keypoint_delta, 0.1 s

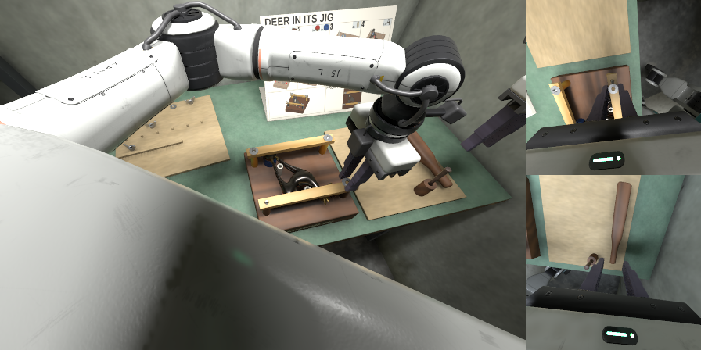R 506 377 314, 0 100 0, 97 0 22, 44. L 193 408 229, 0 100 0, 22 0 -98, 23. Base. Head 25 59. Camera 540, 0 86 51, 100 0 0

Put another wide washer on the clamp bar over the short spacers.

R500500500 L508502503494499521504499477 B500500500
